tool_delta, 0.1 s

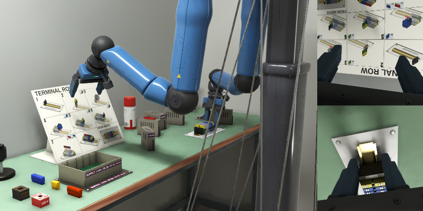R 247 463 1876, -12 98 -17, 81 -1 -59, 41. L -263 242 1482, -37 74 56, -83 0 -55, 94. Base. Camera 490, 0 20 98, 100 0 0

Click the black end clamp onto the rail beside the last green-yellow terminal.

R500500500500500500516 L500500500 B500500500
